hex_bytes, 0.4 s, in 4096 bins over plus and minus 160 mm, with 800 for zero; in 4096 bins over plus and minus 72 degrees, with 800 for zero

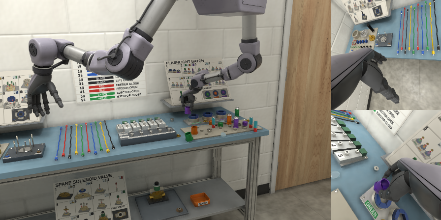R 121 440 1553, 0 100 1, -64 -1 77, 17, tips 14 23 124, 22 66 125, 5 44 68, -11 40 59, -27 38 54. L -431 260 963, 32 93 -19, 78 -37 -51, 96, tips 15 12 123, 26 -105 124, 5 -106 125, -16 -106 122, -40 -102 103. Base. Camera 1402, -1 28 96, 100 3 0

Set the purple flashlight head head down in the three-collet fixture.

3D8662738805806702F9D8008008008008008008008017E17FF8087F37FF8117E2800800800800800800000800800800800800800800800800800800800800800800800800800
